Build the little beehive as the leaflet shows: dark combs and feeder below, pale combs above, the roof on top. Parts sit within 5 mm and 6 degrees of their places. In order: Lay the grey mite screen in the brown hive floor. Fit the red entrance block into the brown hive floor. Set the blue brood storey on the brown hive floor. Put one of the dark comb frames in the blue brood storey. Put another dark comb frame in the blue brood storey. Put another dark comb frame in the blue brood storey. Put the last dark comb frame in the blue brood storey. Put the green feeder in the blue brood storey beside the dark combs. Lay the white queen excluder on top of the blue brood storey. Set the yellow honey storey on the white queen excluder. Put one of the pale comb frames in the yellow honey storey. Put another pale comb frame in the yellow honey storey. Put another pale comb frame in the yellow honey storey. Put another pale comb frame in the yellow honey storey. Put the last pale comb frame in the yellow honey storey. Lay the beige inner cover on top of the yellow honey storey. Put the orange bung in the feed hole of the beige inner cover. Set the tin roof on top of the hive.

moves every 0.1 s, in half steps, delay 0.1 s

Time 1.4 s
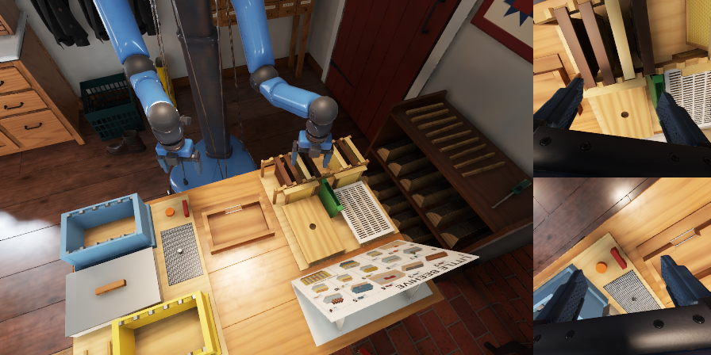C556 R442680376500600500600500494094e404637444 L544680386500600500600500494094e505646451

hold
B501500504
B504498516
L500500500 B508497532
B511495545
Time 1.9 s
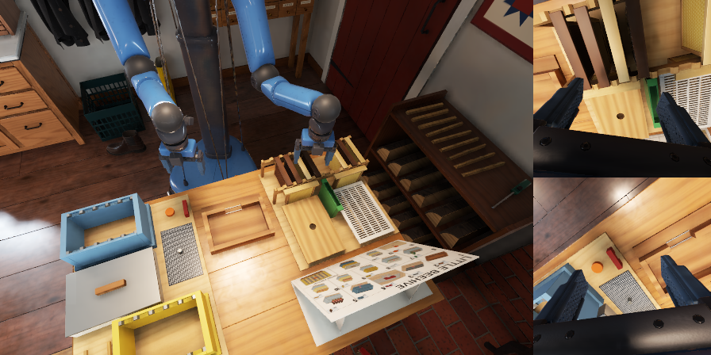C556 R446680375500600500600500497094e405637443 L547680389500600500600500497094e506646452

B514495556
B516494564
B517494568
B517494568
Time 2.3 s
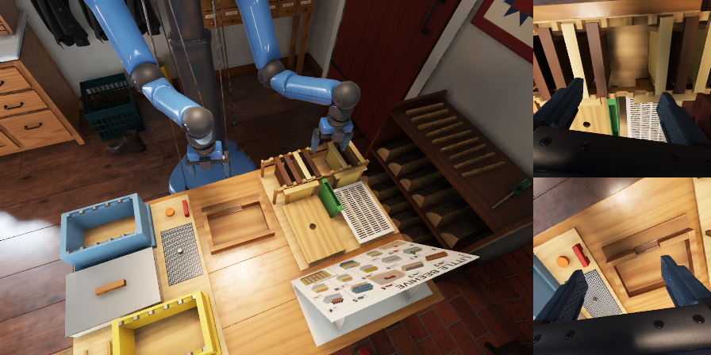C556 R467680373500600500599500515094e413637433 L564680405500600500599500515094e511646459

B516494563
B513495555
B510496544
B507497531
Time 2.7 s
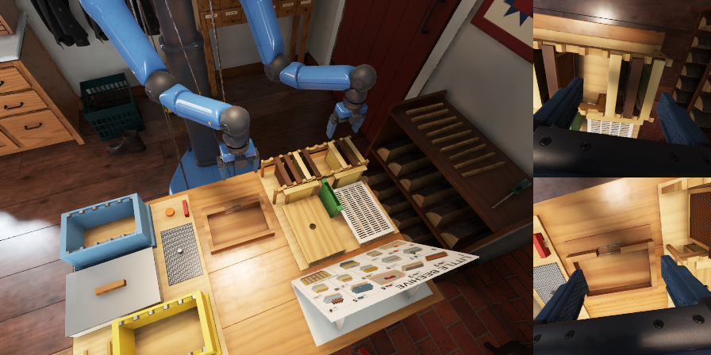C556 R489680375500600500594500533094e425637424 L579680425500600500594500533094e517646469

B504498516
hold
hold
R498498501
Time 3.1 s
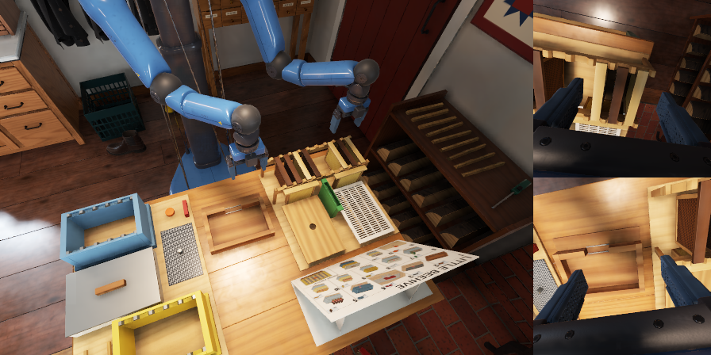C556 R493680376500600500593500537094e430637422 L581680430500600500593500537094e518646472

hold
hold
R490494489498504501460
R477490476496506499460
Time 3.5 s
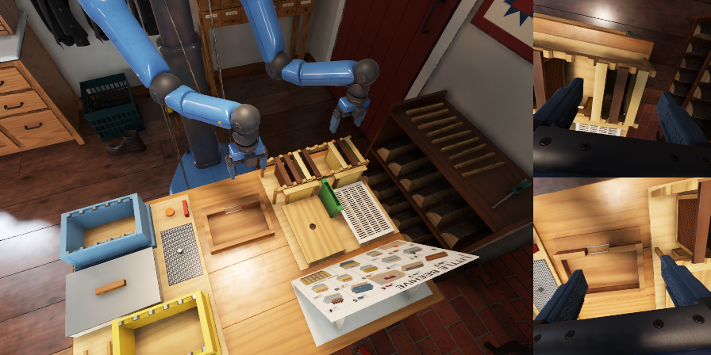C556 R493680376500600500593500537094e429637422 L581680430500600500593500537094e518646472

R458504460491510499460
R442524444487516498500
R437536437484518497460
R436540434485518499469
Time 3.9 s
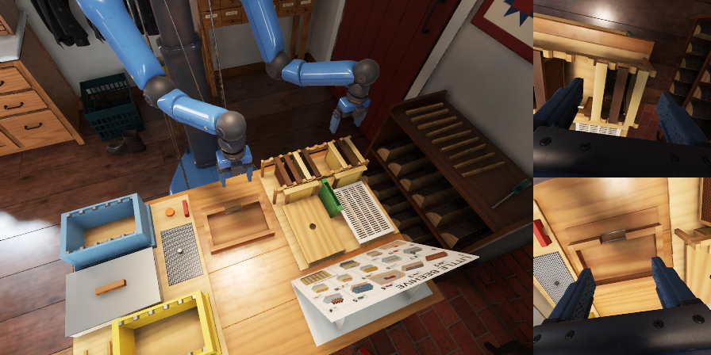C556 R483683366501600492596502527066e424640421 L581680430500600500593500537094e518646472

R436542434485518499500
R434542434485520499500
R435542436485520499500
R435542436485518499500
